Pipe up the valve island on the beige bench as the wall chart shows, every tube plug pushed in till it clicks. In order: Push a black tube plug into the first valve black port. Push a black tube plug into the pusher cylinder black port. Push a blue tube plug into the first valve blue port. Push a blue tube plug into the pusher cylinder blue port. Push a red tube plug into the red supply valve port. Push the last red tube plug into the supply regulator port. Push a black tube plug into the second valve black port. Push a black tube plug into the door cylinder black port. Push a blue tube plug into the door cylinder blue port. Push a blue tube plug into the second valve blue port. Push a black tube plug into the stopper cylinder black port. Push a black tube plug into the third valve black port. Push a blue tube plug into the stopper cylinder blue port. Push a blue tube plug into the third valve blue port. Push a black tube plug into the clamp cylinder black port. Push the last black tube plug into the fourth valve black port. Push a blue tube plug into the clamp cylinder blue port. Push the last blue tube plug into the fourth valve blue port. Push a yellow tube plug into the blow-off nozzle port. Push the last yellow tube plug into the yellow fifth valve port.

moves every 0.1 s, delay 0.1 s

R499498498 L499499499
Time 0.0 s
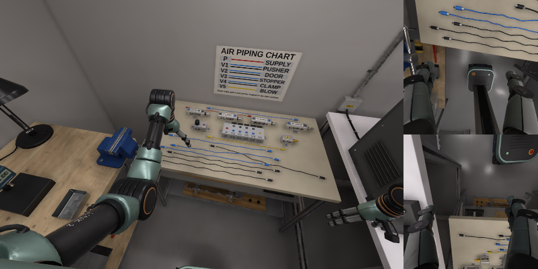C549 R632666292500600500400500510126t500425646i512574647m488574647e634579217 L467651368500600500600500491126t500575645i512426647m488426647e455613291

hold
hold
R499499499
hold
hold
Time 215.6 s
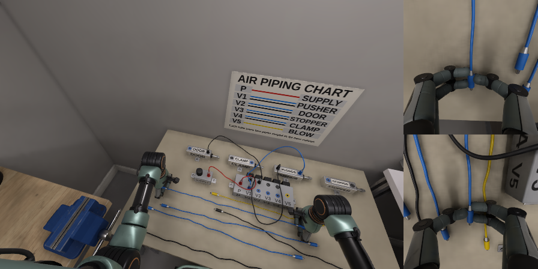C549 R597694295500600501527499596004t500488628i512509630m488510629e593625215 L456694334500600500473500404004t500512627i512491629m488490629e448632255

R492481480t500515491 L503479498500499498500t500486491
R488471467501500501500m500486493 L507466500498498493500m500513493
R485467458501500503500i500487492 L509459502497496489500t500485491m500514493
R486470467501500505500t500515490 L507466506498494490500
R490477484501500507500 L505480508498494492500
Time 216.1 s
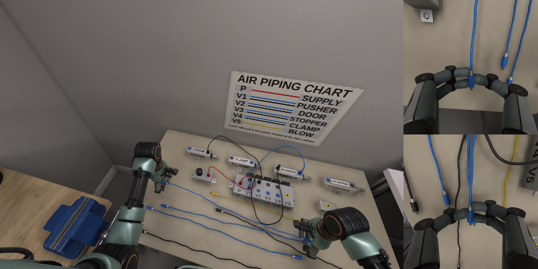C549 R590679279495600503527499596003t500489628i512508630m488510630e607612201 L461677336514599498480501402003t500512628i512491629m488490630e445632259

R493479493501500508500 L504486510498493493500
R494479494502500507500 L504487510498493494500
R493478493502500507500 L504486509499493494500
R490482502501504505500 L504485509500492493500
R488487518500508502500 L504482512500490492500
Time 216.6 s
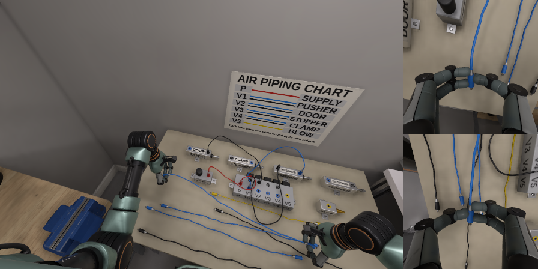C549 R585669278484599506532500595003t500489628i512508630m488510630e626591203 L463669342527596499494500400003t500512628i512491629m488490630e440630264

R487490528500511500500 L504482514500489491500
R487493530499512498500 L504483515500489491500
R488498531498513496500 L505484515500489492500
R490502530498513495500 L505485514501490493500
R491504531497513494500 L505484514502490492500
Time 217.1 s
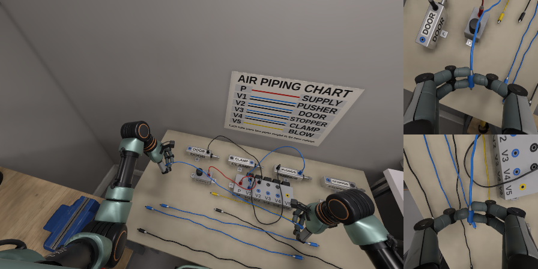C549 R580667293490599506551500586003t500489628i512508630m488510630e598622212 L467661349539592505513500401003t500511628i512491629m488490630e437628270

R494501532498516496500 L505483515502489491500
R501493538500523500500 L507479523503485488500
R511485538504528503500 L510476530504482485500
R521478529511527507500 L511478533506483484500
R525473519516524510500 L511482535508484483500
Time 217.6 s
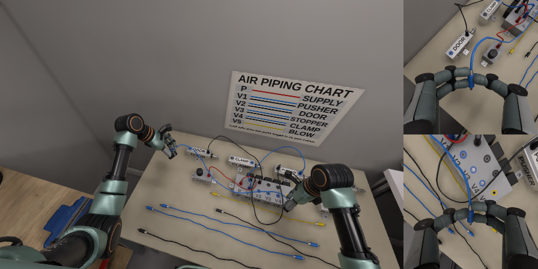C549 R586661313490598518585499553003t500489628i512508630m488510630e595626226 L473649366557577527543500410003t500511628i512491629m488490630e433626273

R518475511520519512500 L510490534509486483500
R508479509523514512500 L509498531510488484500
R493486510526509512500 L509504526511487485500
R480492512528504512500 L510508520511485485500
R470499512529499512500 L511512513512484486500
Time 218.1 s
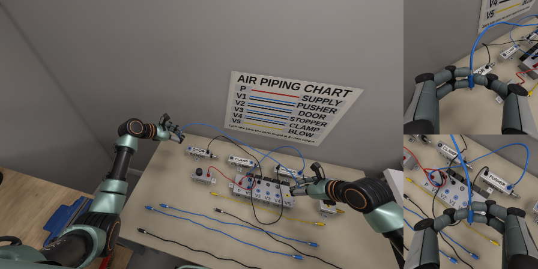C549 R585653321478579557593500536003t500489628i512508630m488510630e618605211 L478649381566554552563500422003t500512628i512491629m488490630e433627272

R465504510528495512500 L511514508512484488500
R469507507524495510500 L510514505511486490500
R475508506519496508500 L508514503509489493500
R477510506517496507500 L507515503508490494500
R478512506515496506500 L506516503507491495500
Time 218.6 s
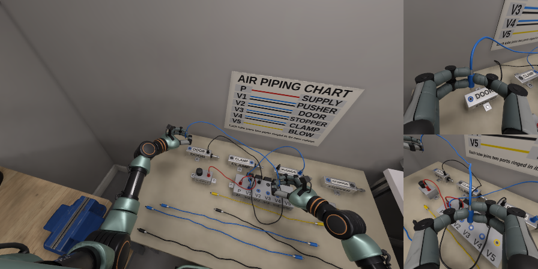C549 R569656327461544581590501543003t500489628i512508630m488510630e598619201 L483656386558531576579500439003t500512628i512491629m488490630e442630263

R480516505513496506500 L505518502506493496500
R482519504512496506500 L504521500505494497500
R483521504512497505500 L503522500504494497500
R488521503509498503500 L502520500503496498500
R493521502505499502500 L501518500
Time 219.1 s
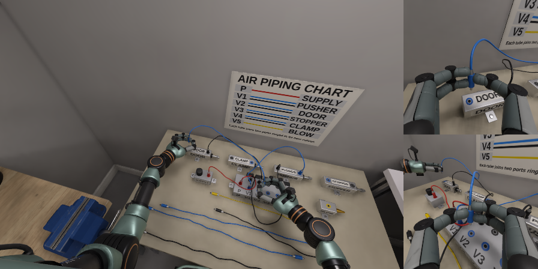C549 R560667330453522586588500548003t500489628i512508630m488510630e581628205 L485667387550521584586500449003t500512628i512491629m488490630e447630263

R497514500502499501500 L500511500t500484490i500514493m500515492
hold
hold
hold
hold
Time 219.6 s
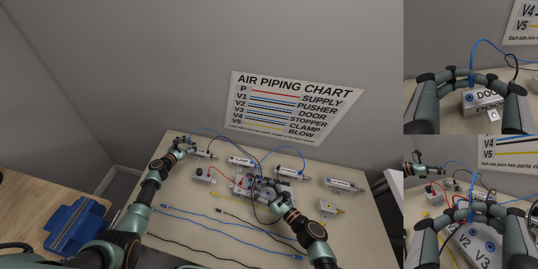C549 R559671330452520586587500549003t500489628i512508630m488510630e579629207 L485670387550520584586500449003t500512629i512492630m488491631e447630264

hold
R501507501 L499509501
R502514502 L499517502
R502512501 L499514501
R501507500 L499508499
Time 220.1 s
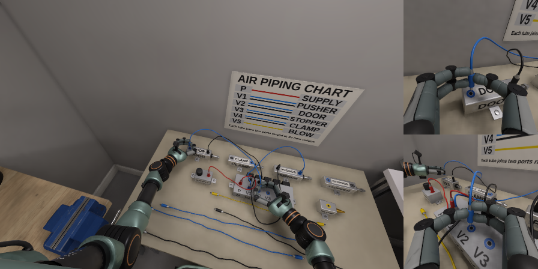C549 R560675331452520586587500549003t500489628i512508630m488510630e578630209 L485676388550520584586500449003t500512629i512492630m488491631e447628268

R500505498 L499505499
R499504498 L499504498
R500503496 L498503495
R501503494 L497504492
R502504492 L497505491t500483488i500515491m500516490
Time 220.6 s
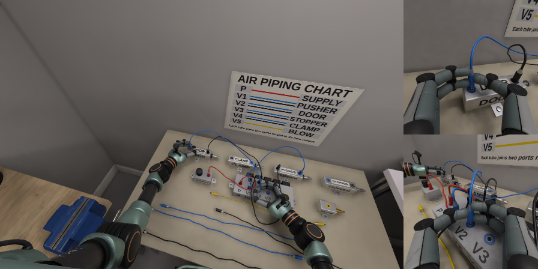C549 R560677330452520586587500549003t500488629i512508630m488510631e578630209 L484678387550520584586500449003t500512630i512492631m488491632e446628268

R502505491t500516489i500486492m500485491 L496506490
L497505491
hold
Lt500481486m500517489
hold
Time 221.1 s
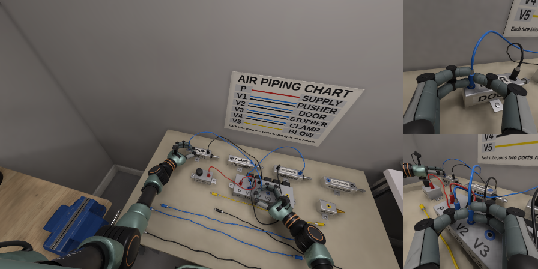C549 R560678329452519586587500549004t500488629i512507629m488510632e578629209 L484678386550519584586500449003t500512631i512492631m488490632e446629267

hold
R502506495 L498507494
R502508495 L498508493
R501510496 L498511493
R501511496 L499512494
R501511496 L499512495
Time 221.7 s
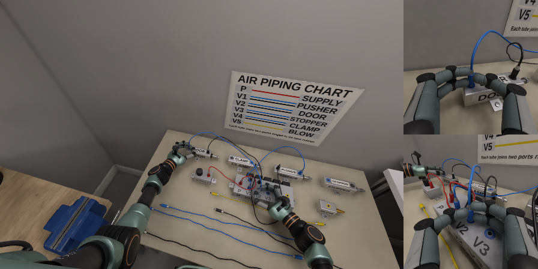C549 R561679329452519586587500549004t500488629i512507630m488510632e578630210 L484678386550519584586500449003t500512631i512492631m488490633e446629268

R500508498 L500512496
hold
hold
Rt500517488m500484490 Li500516490
Rt500512492i500492495m500489493 Lt500487490i500510493m500512491
Rt500501498i500502499m500500497 Lt500499497i500499498m500500496
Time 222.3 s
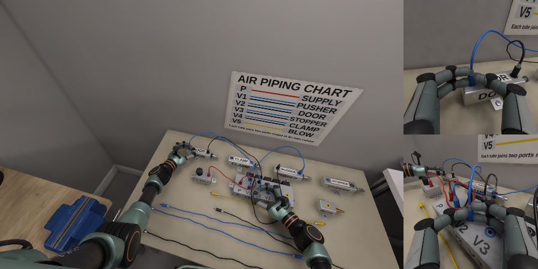C549 R561679330452519586587500549004t500488629i512508630m488510632e578630211 L484680387550519584586501449003t500512631i512492631m488490633e447628270

Rt500493502i500510501m500507499 Lt500507499i500491500m500492498
Rt500491502i500511501m500509499 Lt500509499i500489500m500491498
Rt500491502i500510501m500509500 Lt500509501i500489501m500491500
Rt500496500i500505501m500509501 Lt500504500m500493500
Rt500500499i500501501m500509502 Li500498500m500493501
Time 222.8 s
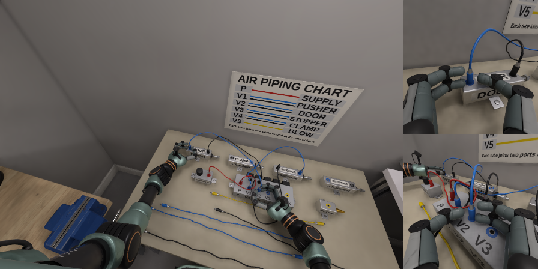C549 R560680330452519586587499549021t500479631i512519631m488515629e578630211 L485680386551519584586500448021t500520630i512480631m488484629e447628269

Rt500501499i500499500 Lt500499500i500501500
Rm500508503 L498507498
R504506497m500508503 L497506497m500495502
R507501491m500508503 L493498490m500495503
R511496484m500508503 L490490483
R510489484498501500500 L495480483498500501500m500500501
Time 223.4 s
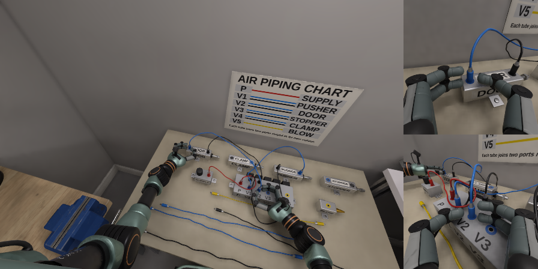C549 R563679325452521585587500549023t500480630i512519631m488523632e580628206 L482679381550521584586500449023t500519630i512481631m488477631e445631261

R507483488m500502501 L500476486496500502500m500503500
R506481491499500499500m500496499 L502476487495500503500m500504499
R505482493498500499500m500494499 L502478489495500503500
R505482494498501499500 L502478490495500503500
R506482494496501498500 L503479488493501504500
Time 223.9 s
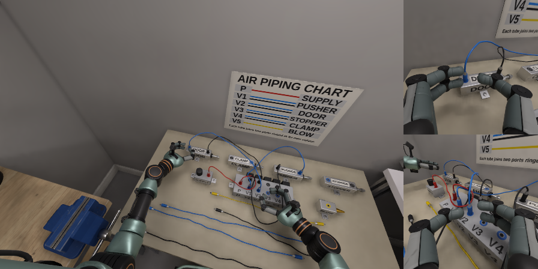C549 R566671321453524585588500548023t500480629i512519631m488521631e587623199 L483668376549530582586500449021t500519630i512481631m488481631e446633250

R508481496493501496500m500498499 L504479484491502506500
R509481497492502495500 L504480482490503507500
R509481498492503495500 L505481482489503507500
R508481498491503495500 L504481481489503507500
R506485493489501495500 L498484475490507507500
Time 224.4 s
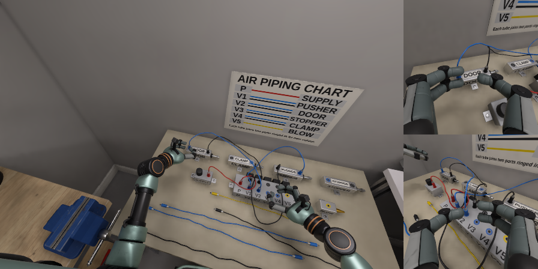C549 R571661320459540582589499545021t500480630i512519631m488519631e601614196 L485657367548550573583501445021t500519630i512481631m488481631e451633245

R504489487487499494500 L491487468490512507500
R502491484486498493500 L488487464490514508500
R499496476483497491500 L483488457490518509500
R496502467480494489500 L477491449490523509500
R494507460479492487500 L473493445492527509500
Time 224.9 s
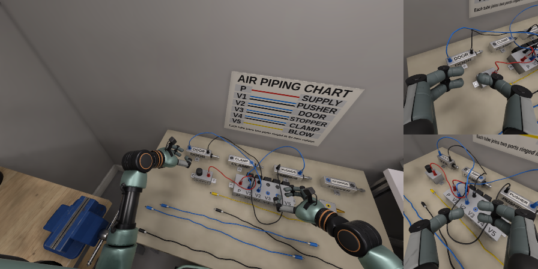C549 R572658310464566566587499549021t500480630i512519631m488519631e617600198 L479651347553569549567501426021t500519630i512481631m488481631e437634242

R491510457479490487500 L471496444493528509500
R491512455480489487500 L470498444494528509500
R493513454481487487500 L470500445495528510500
R498515453483485487500 L470504445496528512500
R502515453484483487500 L470508446497528514500
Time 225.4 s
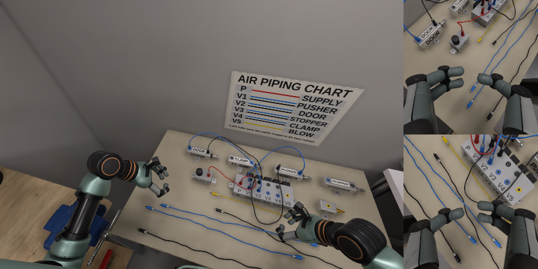C549 R570665285474592530575499566021t500480630i512519631m488519631e613603194 L464650316553584512522500403021t500519630i512481631m488481631e407627236

R508514454487481487500 L471515451498526516500
R514514453489479488500 L470524454499525520500
R517515457491480489500 L474534466501520521500
R518515462493481491500 L480541479503513521500
R517519466495483492500 L483546486503509520500
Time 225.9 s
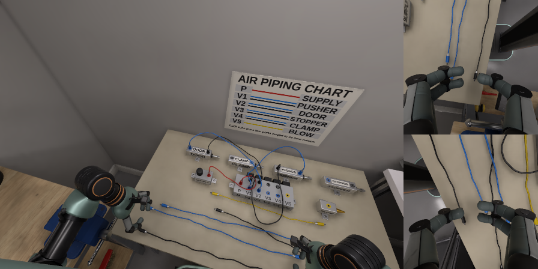C549 R576673261491600504547500588021t500480630i512519631m488519631e612598186 L448663293522597495481500402021t500519630i512481631m488481631e414627221

R515525472497485493500 L487547489503507516500
R510527479498489495500 L490545492503505512500
R504523488498494497500 L494536496502503507500
R501516496 L497524499501502503500
R500508500
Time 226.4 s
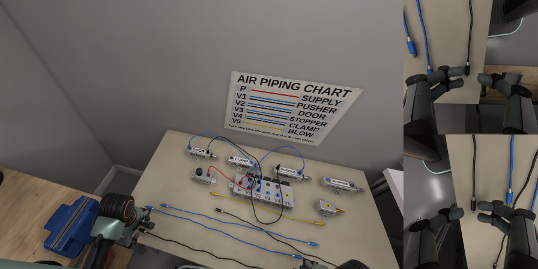C549 R582686250500600498528502596021t500480630i512519631m488519631e601601179 L442685289500600498472498404021t500519630i512481631m488481631e431628212

L500502501
hold
hold
hold
hold
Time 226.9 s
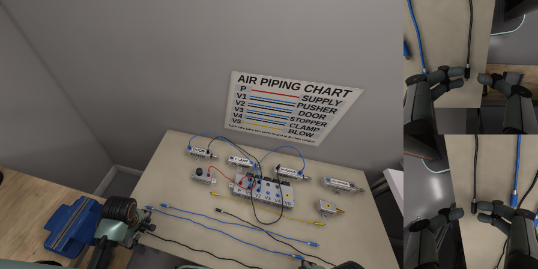C549 R582687250500600498528502596021t500480630i512519631m488519631e601602179 L442687289500600498472498404021t500519630i512481631m488481631e431628212

L499501500
R501500501
hold
R500499500 L500500500
hold
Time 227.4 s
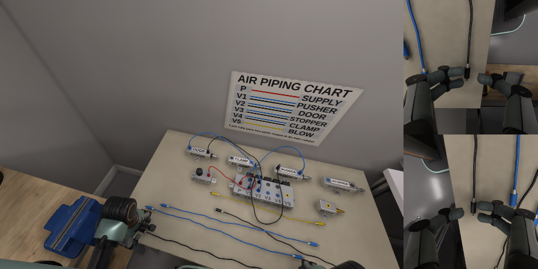C549 R583687250500600498528502596021t500480630i512519631m488519631e601601179 L442687289500600498472498404021t500519630i512481631m488481631e431628211

R499500500 L500500501
R499504501501504500500 L500504503501501500500
R499508503502507500500 L501509504502503500500
R499510503502506500500 L501512503
R500511501 L500512501
